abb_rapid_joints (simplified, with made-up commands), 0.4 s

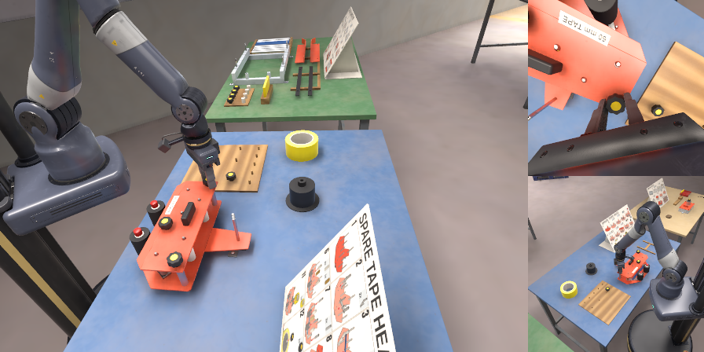R joints 39 40 106 0 35 140, 349 -238 106, 0 0 -100, -2 100 0, 30. Torso joints 576. Base. Camera 159 -918 625, 38 70 -61, 84 -53 -9
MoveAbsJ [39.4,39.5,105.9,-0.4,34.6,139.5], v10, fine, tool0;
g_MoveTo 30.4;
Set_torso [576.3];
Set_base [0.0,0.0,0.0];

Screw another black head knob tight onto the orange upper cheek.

MoveAbsJ [39.6,39.5,106.2,0.1,34.0,139.9], v10, fine, tool0;
g_MoveTo 45.4;
Set_base [0.1,0.0,0.0];
